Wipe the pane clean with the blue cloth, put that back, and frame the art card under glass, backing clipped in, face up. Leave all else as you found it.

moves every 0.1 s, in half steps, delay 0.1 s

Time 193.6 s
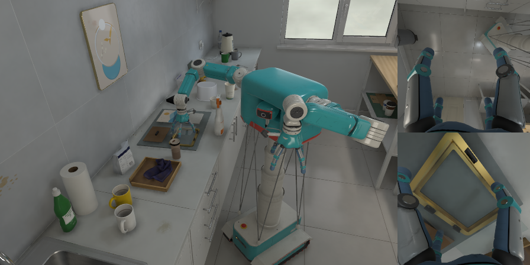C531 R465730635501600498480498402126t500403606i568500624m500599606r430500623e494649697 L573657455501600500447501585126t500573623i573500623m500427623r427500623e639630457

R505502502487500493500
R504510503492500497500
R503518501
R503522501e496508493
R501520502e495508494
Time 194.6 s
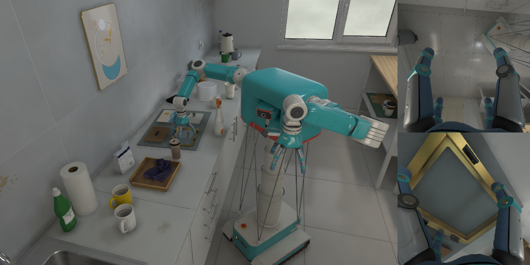C531 R465736636506599489480491403126t500403606i569500624m500599606r430500623e494651698 L573657455501600500447501585126t500573623i573500623m500427623r427500623e639630457

R499500498502502508500e499500503
R502500499503502510500
R503502501503502510500
R503500505
R505498509
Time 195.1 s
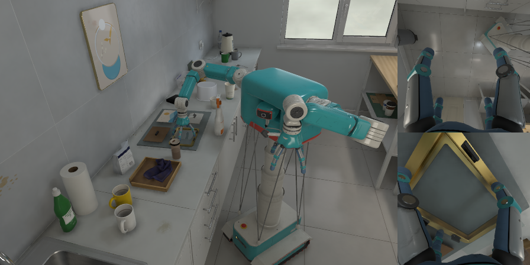C531 R465738636499600491478491403126t500403606i569500624m500599606r430500623e495651698 L573657455501600500447501585126t500573623i573500623m500427623r427500623e639630457

R506496511
R506496511
hold
hold
hold
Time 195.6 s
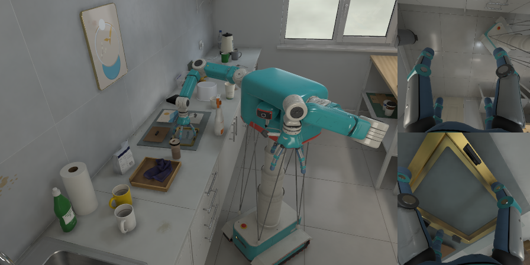C531 R465738638498600491478491403126t500403606i569500624m500599606r430500623e496650700 L573657455501600500447501585126t500573623i573500623m500427623r427500623e639630457

Ri506500499r493500498
Ri516500493r482500491
Ri518500491r482500491
R501498502i517500490r483500490
Ri510500494r493500496
Ri503500498r499500499
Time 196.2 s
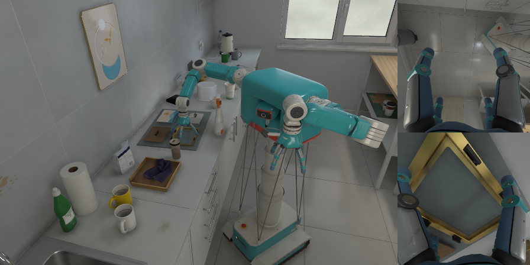C531 R465738638498600491478491403126t500403606i585500616m500599606r412500615e496650700 L573657455501600500447501585126t500573623i573500623m500427623r427500623e639630457

Rr503500502
Ri498500501
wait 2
R499472503
R496450513
R481458546
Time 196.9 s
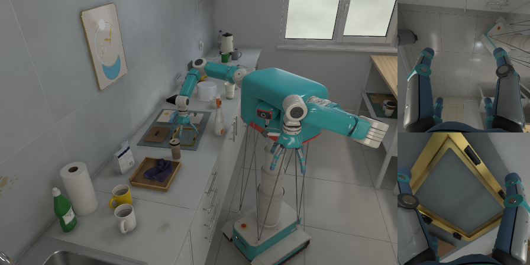C531 R465734638498600491478491403126t500403606i588500615m500599606r412500615e496649700 L573657455501600500447501585126t500573623i573500623m500427623r427500623e639630457

R463478577503500501500
R455490595504500500500
R453492601504500498500
R453494601504500498500
R455494600504500500500
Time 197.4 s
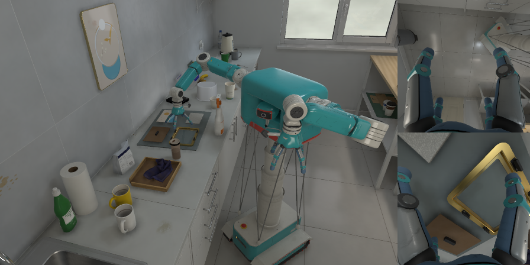C531 R454730661499600493478493403126t500403606i588500615m500599606r412500615e502642706 L573657455501600500447501585126t500573623i573500623m500427623r427500623e639630457

R455494600504500500500
R455494600504500500500
R454494598504500500500
R454494598504500500500
R456496597504500500500
